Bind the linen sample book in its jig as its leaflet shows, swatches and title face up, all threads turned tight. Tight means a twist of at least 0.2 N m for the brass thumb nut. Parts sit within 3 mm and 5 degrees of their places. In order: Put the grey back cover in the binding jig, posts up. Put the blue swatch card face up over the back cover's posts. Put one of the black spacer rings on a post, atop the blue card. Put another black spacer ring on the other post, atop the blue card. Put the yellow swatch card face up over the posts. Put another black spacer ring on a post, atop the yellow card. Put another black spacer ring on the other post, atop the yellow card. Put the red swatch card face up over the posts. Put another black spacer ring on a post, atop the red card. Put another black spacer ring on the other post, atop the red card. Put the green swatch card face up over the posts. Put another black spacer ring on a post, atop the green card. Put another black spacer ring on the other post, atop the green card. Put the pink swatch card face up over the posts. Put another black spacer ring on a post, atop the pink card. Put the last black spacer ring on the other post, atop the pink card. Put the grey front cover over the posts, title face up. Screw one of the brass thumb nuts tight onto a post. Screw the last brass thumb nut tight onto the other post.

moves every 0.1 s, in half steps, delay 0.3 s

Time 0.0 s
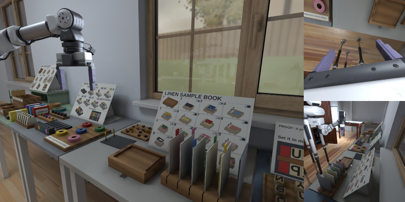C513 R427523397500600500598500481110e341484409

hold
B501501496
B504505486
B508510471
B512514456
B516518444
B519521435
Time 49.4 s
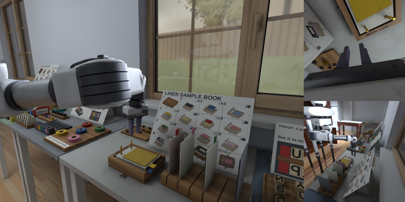C513 R475580428492600505425497434026e476511337

R513522605498510494500
R520520604498510494500
R523518604499510496500
R525516600499508496500
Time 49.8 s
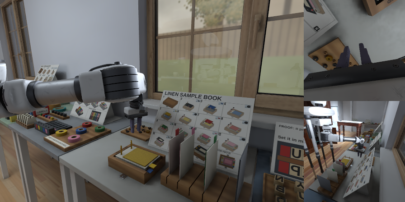C513 R475586449496600503419498442026e476514360

R525514594499508496500
R520512578499506496500
R514508556500504497500
R509504529
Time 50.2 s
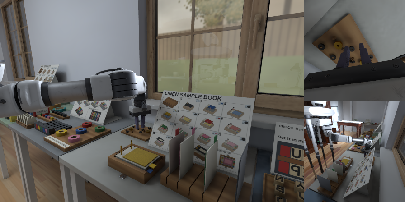C513 R479590470499600501415499447026e471519382

hold
hold
R502500499500500500500
hold
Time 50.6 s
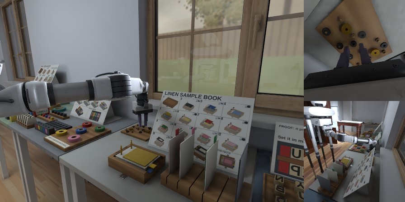C513 R482591480500600500414500449026e467520391

hold
R501512502
R501526502
R500530500
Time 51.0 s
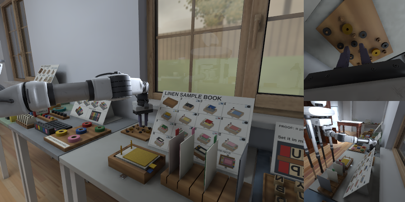C513 R482591480500600500414500449026e467520391

R500524500
R500516500
R500510500
R500504500
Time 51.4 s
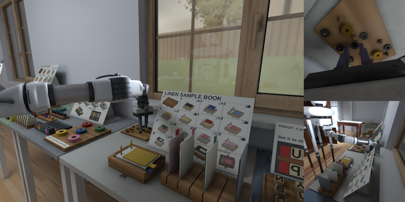C513 R482596480500600500414500449026e467523391

R500502500
R500500500500500500489
R500502500
hold
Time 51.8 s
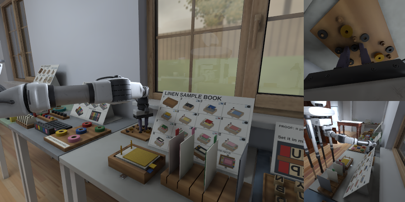C513 R482598480500600500414500449026e466524391

hold
hold
hold
hold
R500500500500500500495
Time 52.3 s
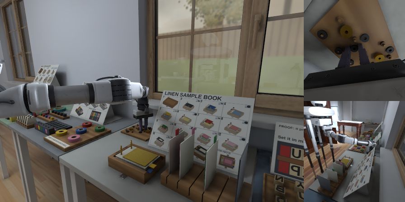C513 R482598480500600500414500449019e466524391

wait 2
R499476496
R498456486500498500500
R497450453500492500500
R493462419500486500500
R492470399500482500500
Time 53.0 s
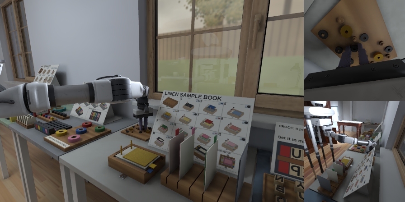C513 R482592478500600500414500448019e467521390

R490472393498482501500
R488474391498482501500
R491476392498480501500
R491478392498480501500
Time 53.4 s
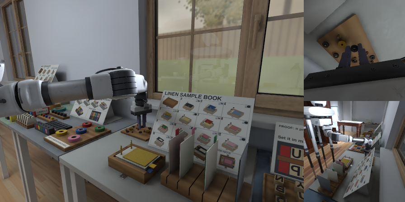C513 R480587460501600501420501440019e474515370

R491480392498480501500
R490482390498482501500
R490482390498482501500
R490484393500480500500
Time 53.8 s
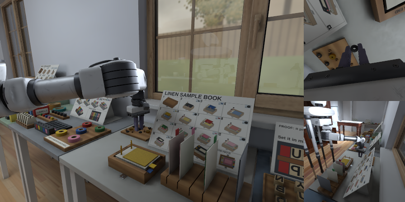C513 R478581435500600501431501428019e476510348

R491486400500482500500
R492488417497486500500
R495492439497490500500
R498498467498494501500
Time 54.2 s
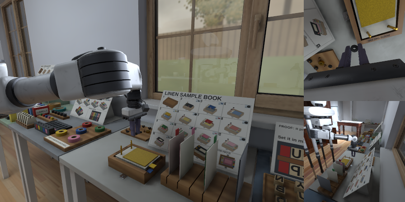C513 R476578414500600501440501420019e473506326

hold
R500500500
hold
R498500501
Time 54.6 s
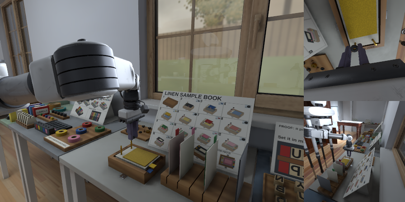C513 R476577408500600500443500418019e470505318

R491508505503500500500
R485516510507500502500
R488518508
R495516504
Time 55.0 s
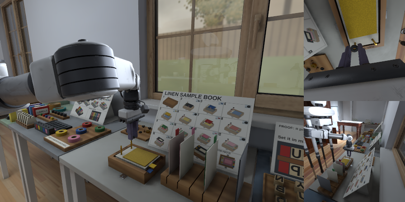C513 R475578409500600501443500418019e470505319

R498518501
R500522500
R500530500
R500536500
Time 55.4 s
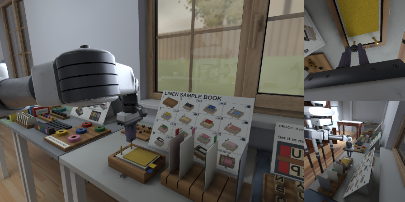C513 R473581410499600503443502418019e471508318

R500532500
R500522500500500500510
R501512502500500500506
R500508500
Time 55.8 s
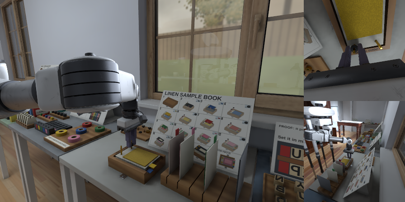C513 R473588410499600503443502418019e471511319

R500504500
hold
hold
hold
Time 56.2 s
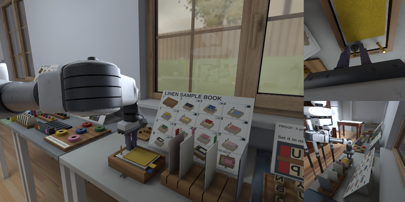C513 R474590410499600503443502418025e472512319

hold
R500478500
R497456503500498500500
R483454520502490499500
R467470541499480498500
R461498568499472498500
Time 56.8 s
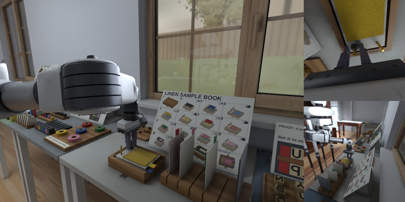C513 R473584410499600503444502417025e471510319

R465520585497468500500
R484528595499472498500
R508520601499480498500
R523514604500484500500
